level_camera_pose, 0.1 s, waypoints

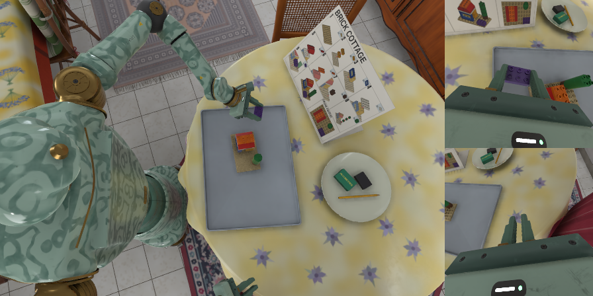R 97 880 -204, 70 64 31, 41 -1 -91, 12. L 146 936 385, 77 63 -14, -17 -1 -98, 46. Base. Camera 1039, 1 97 25, 100 -1 0
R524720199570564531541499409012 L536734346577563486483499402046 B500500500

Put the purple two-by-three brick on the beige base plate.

R524720199569564532542500409012 L531726331577563494493499400036 B501500500
